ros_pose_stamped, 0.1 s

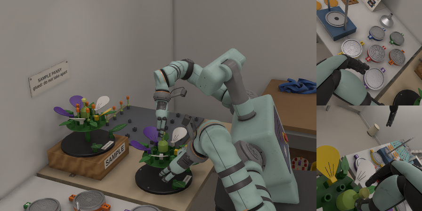R 434 32 960, 2 4 -100, -5 100 4, 17, tips 13 18 104, 13 60 105, 5 37 62. L 330 353 1038, 36 -80 -48, -52 -60 62, 81, tips 13 10 103, 18 -89 104, 3 -89 105. Base. Camera 119 1372 1680, 22 -89 -41, -97 -23 -3
right_pose: {position: {x: 0.4338, y: 0.0322, z: 0.9603}, orientation: {x: -0.026, y: 0.999, z: 0.021, w: 0.012}}
right_gripper: {position: 0.0175}
right_thumb: {thumb_x: 0.0128, thumb_y: 0.0184, thumb_z: 0.1043}
right_index: {index_x: 0.0130, index_y: 0.0601, index_z: 0.1053}
right_middle: {middle_x: 0.0055, middle_y: 0.0368, middle_z: 0.0620}
left_pose: {position: {x: 0.3296, y: 0.3528, z: 1.0381}, orientation: {x: 0.844, y: -0.160, z: 0.292, w: 0.420}}
left_gripper: {position: 0.0806}
left_thumb: {thumb_x: 0.0127, thumb_y: 0.0103, thumb_z: 0.1033}
left_index: {index_x: 0.0178, index_y: -0.0890, index_z: 0.1043}
left_middle: {middle_x: 0.0034, middle_y: -0.0895, middle_z: 0.1053}
base: {forward: 0.0000, left: 0.0000, turn_left: 0.000}

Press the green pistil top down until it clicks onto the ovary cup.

right_pose: {position: {x: 0.4330, y: 0.0322, z: 0.9578}, orientation: {x: -0.026, y: 0.999, z: 0.022, w: 0.012}}
right_thumb: {thumb_x: 0.0132, thumb_y: 0.0187, thumb_z: 0.1040}
right_index: {index_x: 0.0131, index_y: 0.0607, index_z: 0.1050}
right_middle: {middle_x: 0.0055, middle_y: 0.0368, middle_z: 0.0622}
left_pose: {position: {x: 0.3294, y: 0.3529, z: 1.0378}, orientation: {x: 0.844, y: -0.160, z: 0.292, w: 0.420}}
